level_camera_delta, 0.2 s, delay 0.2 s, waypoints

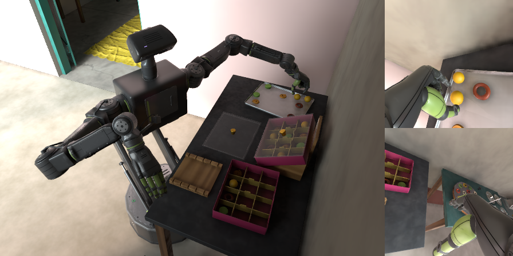R -145 815 600, 0 100 0, 61 0 -79, 96, tips 15 -12 123, 21 106 124, 4 106 125, -13 107 122, -28 104 102. L 581 998 1329, 1 100 -1, -99 0 -14, 30, tips 15 -16 125, 15 -78 125, 7 -43 74, -10 -40 66, -21 -39 60. Base. Camera 1053, -1 69 72, 100 2 0

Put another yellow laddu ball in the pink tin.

R500500499500500500500 L498520502500500500495t500495500i500505501m500500500r500500499l500500500 B500500500
